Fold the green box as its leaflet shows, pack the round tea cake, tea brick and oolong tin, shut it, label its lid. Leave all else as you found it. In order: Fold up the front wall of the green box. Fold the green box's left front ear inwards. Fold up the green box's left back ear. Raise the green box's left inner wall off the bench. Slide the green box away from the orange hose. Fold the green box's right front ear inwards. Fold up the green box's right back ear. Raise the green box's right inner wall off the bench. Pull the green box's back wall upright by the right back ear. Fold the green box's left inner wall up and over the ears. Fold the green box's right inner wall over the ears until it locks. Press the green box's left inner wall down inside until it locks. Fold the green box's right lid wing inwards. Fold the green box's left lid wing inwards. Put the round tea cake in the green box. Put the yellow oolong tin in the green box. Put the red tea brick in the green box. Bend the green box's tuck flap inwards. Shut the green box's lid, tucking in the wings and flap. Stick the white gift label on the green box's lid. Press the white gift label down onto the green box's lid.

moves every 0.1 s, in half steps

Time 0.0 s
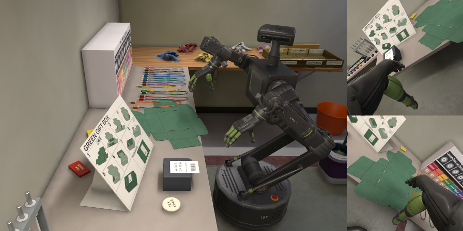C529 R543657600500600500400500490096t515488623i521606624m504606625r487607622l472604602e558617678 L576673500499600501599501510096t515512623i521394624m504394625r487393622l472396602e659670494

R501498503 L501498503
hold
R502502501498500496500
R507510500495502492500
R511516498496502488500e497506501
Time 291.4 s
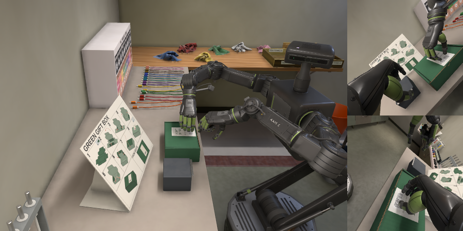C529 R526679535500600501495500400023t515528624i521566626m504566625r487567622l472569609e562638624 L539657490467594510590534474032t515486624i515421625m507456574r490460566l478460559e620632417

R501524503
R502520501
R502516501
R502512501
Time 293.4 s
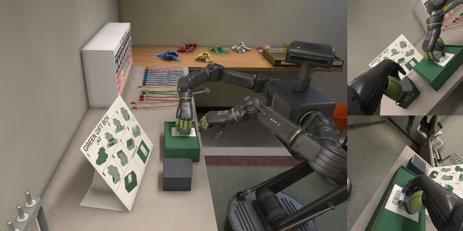C529 R522682535500600500495500400023t518528625i521566625m504566625r487567622l472569609e560641621 L539657491467594510590534474032t515486624i515421625m507456574r490460566l478460559e619632417

R473508502t496498500
R473508502
R472508503t495499500
R472506503i500501501
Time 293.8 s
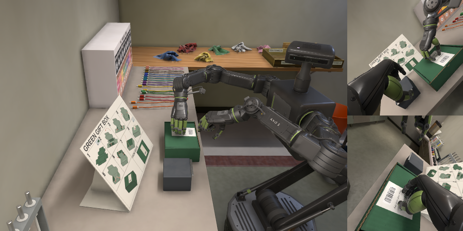C529 R517682534500600500495500400024t517527624i521566625m504566625r487567622l472569609e559642617 L539657491467594510590534474032t515486624i515421625m507456574r490460566l478460559e619632417

R472506503m500502502
R472506503t497499500
R473506502
R482506503
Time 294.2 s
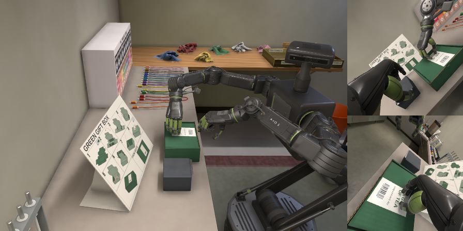C529 R510681534500600500495500400024t513526624i521566626m504566625r487567622l472569609e558643613 L538657491467594510590534474032t515486624i515421625m507456574r490460566l478460559e619632417

Rm500503501
Rt501500500
Ri500502500
R500502504t501501500e500494500
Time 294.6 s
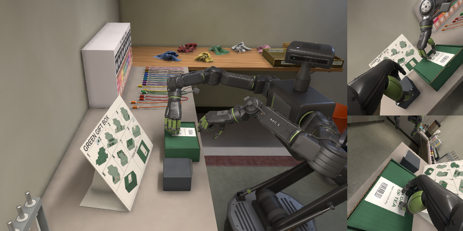C529 R509681534500600500495500400024t513527624i521566626m504566625r487567622l472569609e558643613 L538657491467594510590534474032t515486624i515421625m507456574r490460566l478460559e619632417

R500478504t501501500e503482499
R503450507t502495500i500507500m500509501r500506500l500506500e502470497
R514432519500506500500t501487500i500512500m500513500r500513500l500513500
R527434536500512500500t501488500m500510499
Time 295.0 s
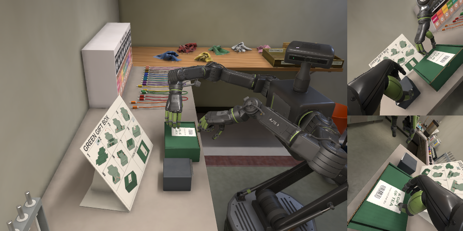C529 R511671537500600500492500400041t515520625i521575626m504577626r487575622l472577609e559637614 L538657490467594510590534474032t515486624i515421625m507456574r490460566l478460559e619632417

R539446558499518502500
R550460574500522500500
R555466582500526500500
R555466582500526500500e555480589
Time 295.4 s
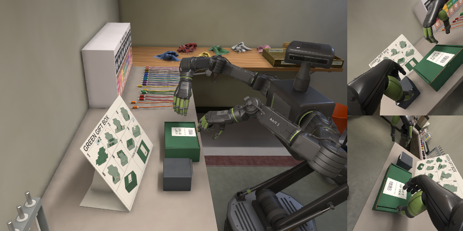C529 R520663551499600500477500403049t515515624i521579626m504579625r487579622l472581609e567633633 L538657491467594510590534474032t515486624i515421625m507456574r490460566l478460559e620632417

R556466580500526500500
R553468574499524497500
R532480546499514497500
R510492514
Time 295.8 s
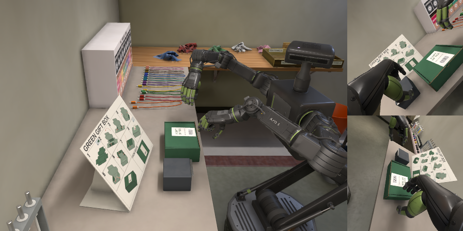C529 R530657566500600499461499408050t515514624i521579626m504579625r487580622l472582609e578631648 L539657491467594510590534474032t515486624i515421625m507456574r490460566l478460559e619632417

hold
hold
hold
hold
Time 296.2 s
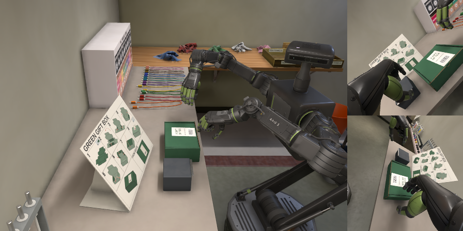C529 R530657565500600500461500408050t515514624i521579626m504579625r487580622l472582609e578631648 L538657491467594510590534474032t515486624i515421625m507456574r490460566l478460559e619632417

hold
hold
hold
hold
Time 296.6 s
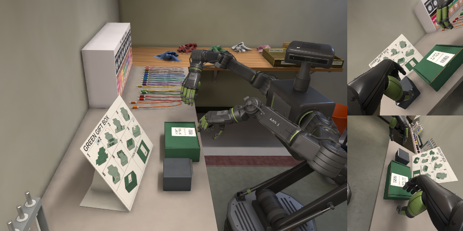C529 R530657565500600500461500408050t515514624i521579626m504579625r487580622l472582609e578631647 L538657491467594510590534474032t515486624i515421625m507456574r490460566l478460559e619632417

hold
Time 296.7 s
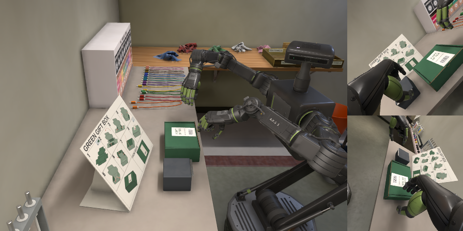C529 R530657565500600500461500408050t515514624i521579626m504579625r487580622l472582609e578631647 L538657491467594510590534474032t515486624i515421625m507456574r490460566l478460559e619632417

hold
hold
R502498501
done
